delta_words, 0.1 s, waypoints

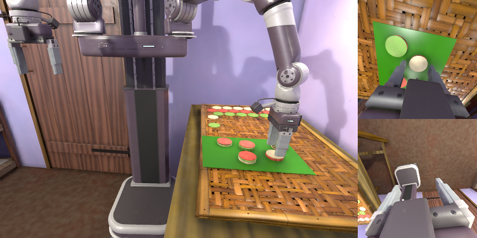R -412 76 584, 0 100 0, -100 0 2, 94. L 309 300 532, 0 100 1, -9 1 -100, 59. Base. Camera 377, 0 37 93, 100 -1 0

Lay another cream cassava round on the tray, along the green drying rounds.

R right 0 tipaway 0 L right 1 down 4 near 1 tipnear 1 tipright 1 B500500500
